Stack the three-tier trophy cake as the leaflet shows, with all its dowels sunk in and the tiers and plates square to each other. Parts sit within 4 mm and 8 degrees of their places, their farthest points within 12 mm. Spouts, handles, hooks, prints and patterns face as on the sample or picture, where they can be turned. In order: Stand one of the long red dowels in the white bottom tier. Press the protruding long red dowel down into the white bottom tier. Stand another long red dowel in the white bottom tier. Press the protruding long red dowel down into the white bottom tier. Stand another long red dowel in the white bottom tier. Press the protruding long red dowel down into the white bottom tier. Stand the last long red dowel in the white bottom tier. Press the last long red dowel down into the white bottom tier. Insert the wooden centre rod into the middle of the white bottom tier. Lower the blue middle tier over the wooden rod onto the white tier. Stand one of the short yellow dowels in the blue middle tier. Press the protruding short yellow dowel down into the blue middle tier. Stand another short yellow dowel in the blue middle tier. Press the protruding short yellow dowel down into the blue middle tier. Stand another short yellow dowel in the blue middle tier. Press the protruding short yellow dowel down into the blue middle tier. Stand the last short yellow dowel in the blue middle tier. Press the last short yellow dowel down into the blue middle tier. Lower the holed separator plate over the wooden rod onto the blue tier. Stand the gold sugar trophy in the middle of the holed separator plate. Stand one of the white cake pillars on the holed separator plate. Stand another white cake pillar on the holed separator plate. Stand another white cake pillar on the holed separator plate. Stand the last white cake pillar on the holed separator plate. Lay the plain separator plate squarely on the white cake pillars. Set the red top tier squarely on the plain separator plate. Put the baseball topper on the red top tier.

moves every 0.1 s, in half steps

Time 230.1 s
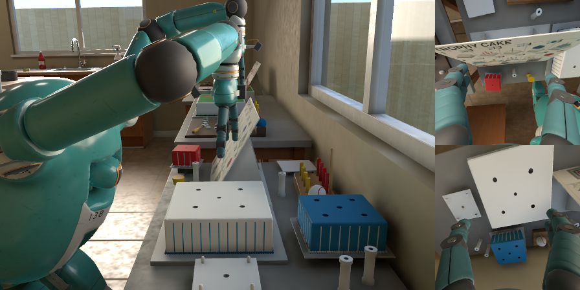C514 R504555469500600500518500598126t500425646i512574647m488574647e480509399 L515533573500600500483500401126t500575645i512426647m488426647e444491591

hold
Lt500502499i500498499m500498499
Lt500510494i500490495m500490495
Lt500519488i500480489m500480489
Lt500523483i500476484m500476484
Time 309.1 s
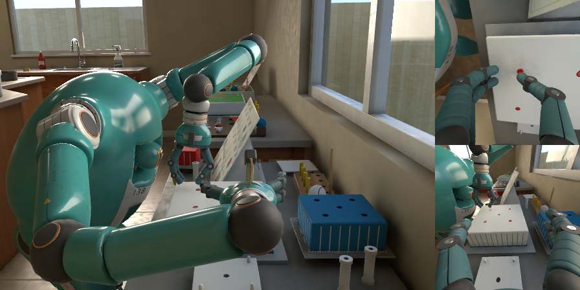C514 R511564423500513599600500500126t500427645i512572646m488571647e441574382 L479585490488599501599512491030t500525645i512477646m488477646e525506551

L500510500
L500516500
L500518500
L500516500
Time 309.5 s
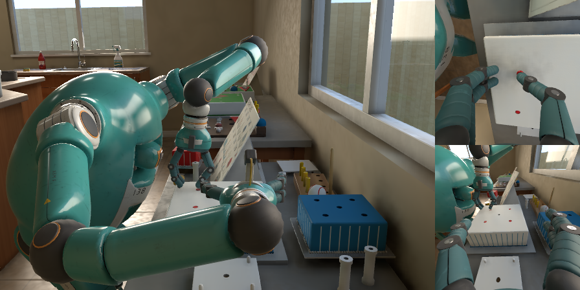C514 R511564423500513599600500500126t500427645i512572646m488571647e441574382 L479588490488599501599512491030t500524645i512477646m488477646e526507550

L500514502
L500514502
Lt500501501
L498510502t500502502
Lt500503502
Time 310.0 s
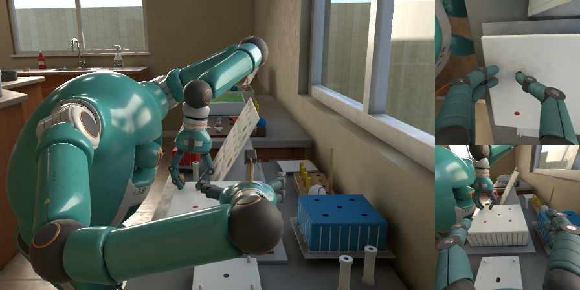C514 R511564423500513599600500500126t500427645i512572646m488571647e441574382 L480589490489599500599511491028t500522644i512477646m488477646e526507550

hold
Lt500504502
Rt500499500i500501500m500501500
Rt500498500i500502500m500502500 Lt500504502
Ri500502500m500502500 Lt500505503
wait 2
Lt500505502
Lt500506502
R502500500t500505500i500495500m500496500 L498510502
R507502507t500513500i500487500m500488500 L498498502
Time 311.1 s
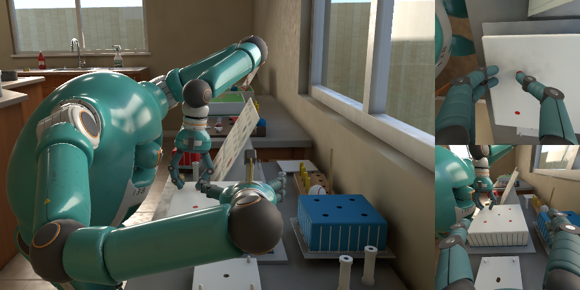C514 R511564423500513599600500500126t500426645i512573647m488573647e441574382 L479588490489599500599511491029t500523646i512477646m488477646e525507550

R512504514i500488500m500488500 L500484502t500506502
R517504522t500510500i500489500m500489500 L502462500
R523504529500502500500t500507500i500488500m500489500 L506440501t500498499
R530504536t500505500i500488500m500489500 L520424502496498500500t500496498
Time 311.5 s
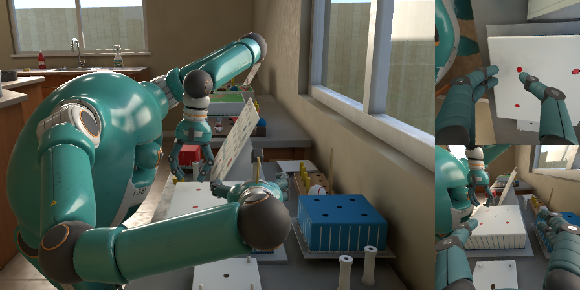C514 R515565427500513599600500500100t500440646i512557647m488558647e444575384 L480581491488599501599512491034t500528647i512477646m488477646e525504553

R535506543502504500500t500505500i500488500m500489500 L532414504494494497500
R541506547t500506500i500488497m500489499 L545412508492492497500
R540508549502504500500t500507500i500488492m500489494 L553414508490492497500
R542508551502504500500t500508500i500487487m500488490 L555418509491492495500e485474555
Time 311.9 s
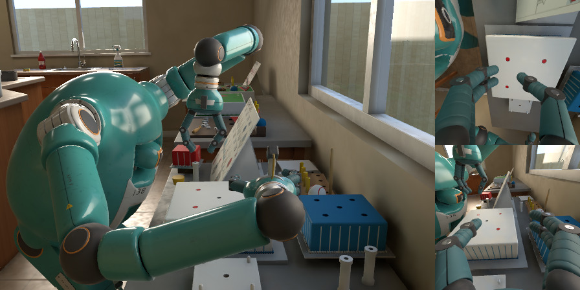C514 R523566437502512599600500497078t500447646i512541644m488544645e450578387 L489562492491599494599509495031t500525646i512477646m488477646e523498565

R542510551502504500500t500509498i500488487m500487485e530508518 L556418507491492495500
R542508551502504498500t500509495i500490491m500489489 L557418509491492495500
R542508551500504498500t500509492i500490496m500490494 L556426517491492495500
R544508552500506500500t500510489i500491499m500490498 L541456545491492493500
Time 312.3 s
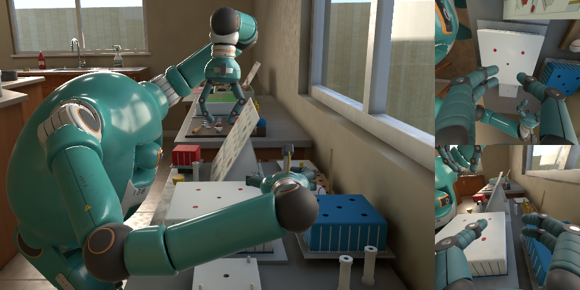C514 R533568449505511599600500495053t500458641i512528631m488529631e457580392 L502544494495599486600505501031t500525646i512477646m488477646e520494576

R544506552502506500500t500512488i500494499m500494499 L522484571491492493500
R542508553502504500500t500510491m500495499 L499498574493492493500
R542508551502504500500t500508496i500498500 L482502564495492495500
R542508549502504500500t500506499m500498500 L480500546496496498500
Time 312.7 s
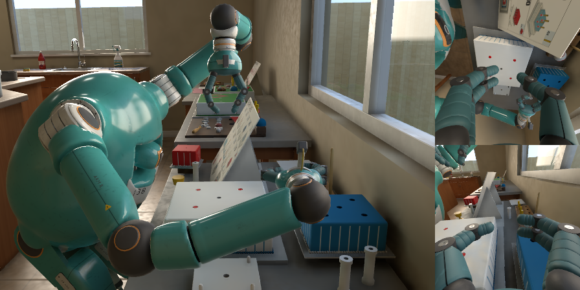C514 R542569461508510599600500492034t500471629i512522630m488522631e465582399 L503542508501598480600500507031t500525646i512477646m488477646e516496594

R542508551502504500500t500505500 L486500529498498498500
R542508551502504498500t500505500 L494502513
R542510551500504498500t500506499i500498499m500498499
R544508552500504500500t500501499i500499499e530496532
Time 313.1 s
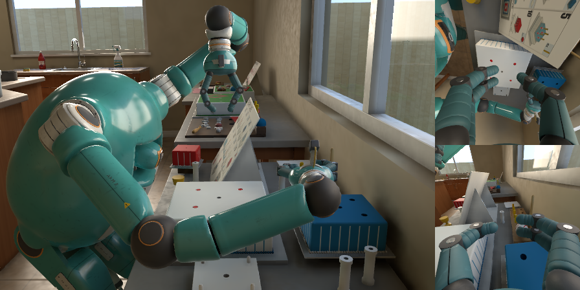C514 R552571472510508599599500490026t500477629i512521631m488521630e473583407 L501542512502598479600499508031t500525646i512477646m488477646e515496598

R542506551502504500500t500503498i500496498m500496498e532494532
R542508551502504500500t500499501i500501501m500501501
R544508552502506500500
R542508551t500499501i500502501
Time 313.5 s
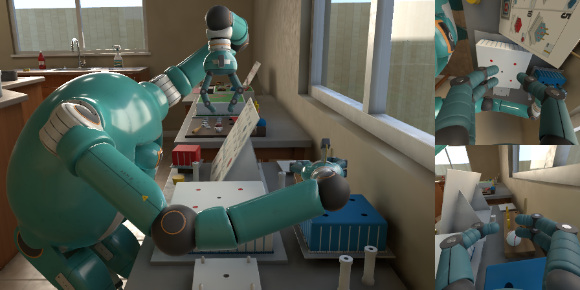C514 R561573483513507599599500487024t500478629i512520630m488520630e480582415 L501542512502598479600499508031t500525646i512477646m488477646e515496598

R542508551500504500500
R542508549500504500500
R541508547502504500500
R537506543502504500500
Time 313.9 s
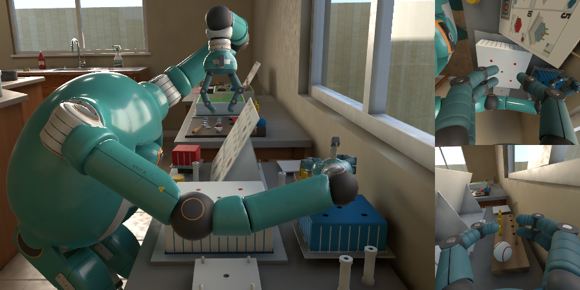C514 R570574495515506599599501484025t500478629i512521631m488521631e488580426 L501542512502598479600499508031t500525646i512477646m488477646e515496598

R532506538500504500500
R524504531500504498500
R519504524
R516502518
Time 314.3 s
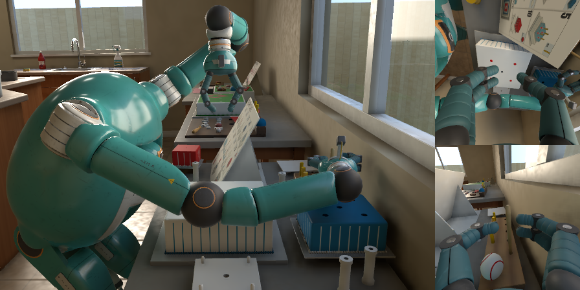C514 R576575502518505598598500482025t500478629i512521631m488521631e492578434 L501542512502598479600499508031t500525646i512477646m488477646e515496598

R512502514
R507500507500502500500
hold
hold
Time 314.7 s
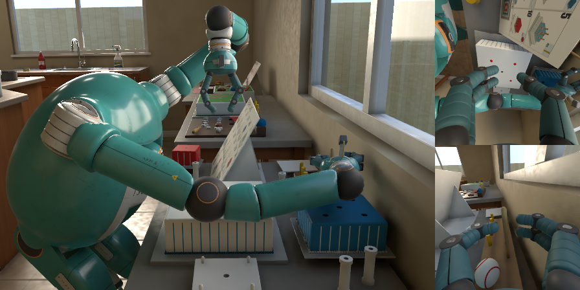C514 R578575504518505598598500482025t500478629i512521631m488521631e493576436 L501542512502598479600499508031t500525646i512477646m488477646e515496598

hold
R497500508498500500500
R496500518496498500500
R499500524496498500500
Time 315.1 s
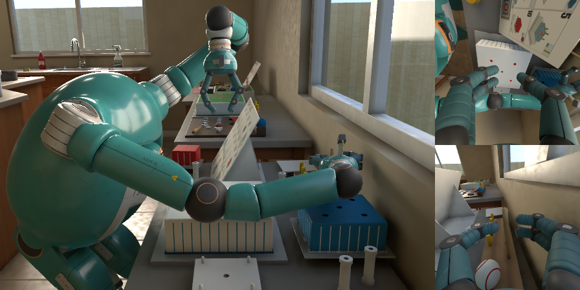C514 R578576505518507598598500482025t500478629i512521631m488521631e493576436 L501542512502598479600500508031t500525646i512477646m488477646e515496598

R503500527
R503502525
R502502518
R503500508
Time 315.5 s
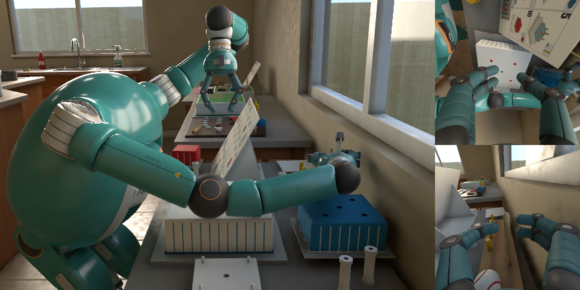C514 R578576510518507598598500482025t500478629i512521631m488521631e494576439 L501542512502598479600500508031t500525646i512477646m488477646e515496598

R502500502
hold
hold
Rt500505500i500496500m500496500
Rt500506500i500495500m500495500
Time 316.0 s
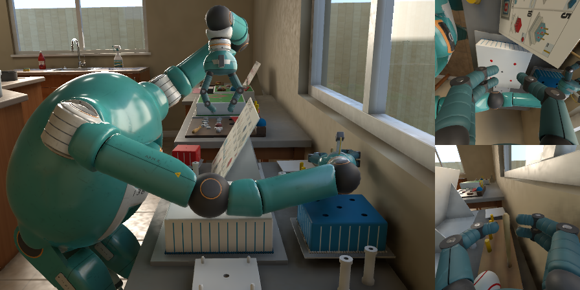C514 R578576511518508598598499482024t500479629i512520631m488520631e494576439 L501542512502598479600500508031t500525646i512477646m488477646e515496598

R500500500500502498500i500495500m500495500
Rt500503500i500495500m500495500
R500500500500500500500t500502500i500495500m500495500
Rt500502500i500495500m500495500
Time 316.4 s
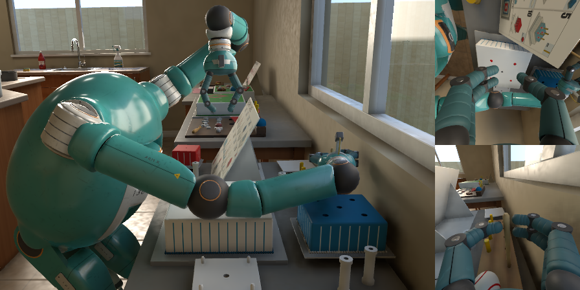C514 R578576511519507598598499482013t500484629i512514631m488514631e494576439 L501542512502598479600500508031t500525646i512477646m488477646e515496598

Rt500503500i500495500m500495500
Rt500504500i500495500m500495500
Rt500504500i500495500m500495500
Rt500499500i500500499m500497500
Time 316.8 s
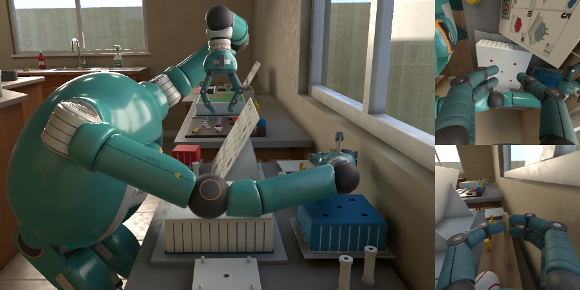C514 R578576511518507598598499482006t500487630i512510632m488510631e494576439 L501542512502598479600500508031t500525646i512477646m488477646e515496598

Rt500504497i500496497m500496497
Rt500509494i500493495m500493495
Rt500513491i500490494m500491493
Rm500492495
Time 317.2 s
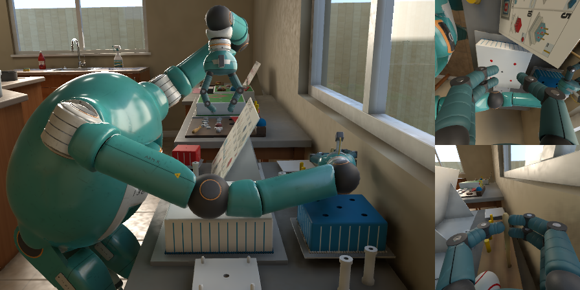C514 R578576511518507598598499482004t500488629i512509630m488508630e494576439 L501542512502598479600500508031t500525646i512477646m488477646e515496598

Rt500512493i500490495m500490495
Rt500511494
R500498500
R500484500m500490494
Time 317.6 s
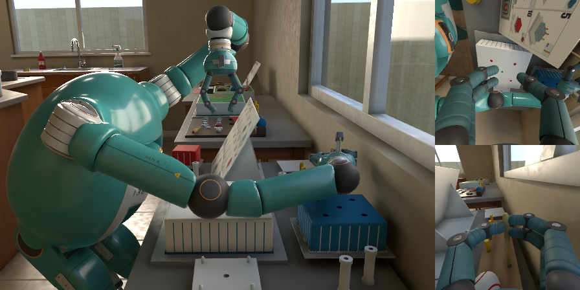C514 R578576511518507598598499482003t500488629i512509630m488508631e494576439 L501542512502598479600500508031t500525646i512477646m488477646e515496598

R500470500e503484488
R500456500
R496444498
R479432491500498500500
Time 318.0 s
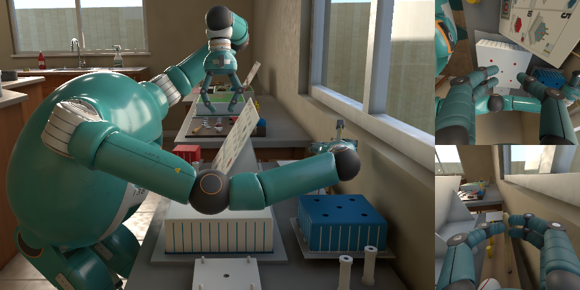C514 R578567511518507598598499482003t500488629i512509630m488508631e495572436 L501542512502598479600499508031t500525646i512477646m488477646e515496598

R460422483500496500500
R437430474500494502500
R419444468500490502500
R410458463500490500500e463508427
